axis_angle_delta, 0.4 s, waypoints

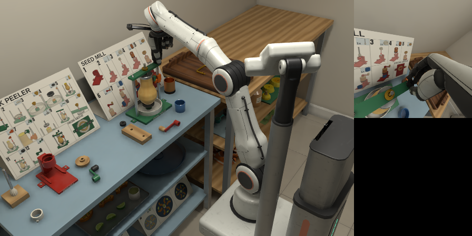R 706 -192 247, 3 1 -100, 63 -78 1, 14, tips 9 49 175, 36 85 178, 8 84 176, -14 61 80, -31 59 72. Base. Camera -325 853 985, 53 -60 -59, -77 -64 -4

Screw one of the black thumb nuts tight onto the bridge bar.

position: -0.1 0.0 0.1; rotation: 0.02 0.36 -0.93 0.8; gripper: 2.1; thumb: 0.1 -0.5 0.0; index: -0.1 0.5 0.0; middle: 0.0 0.4 0.0; ring: -0.1 0.0 0.0; little: 0.0 -0.1 0.1
base: 0.0 0.0 0.0
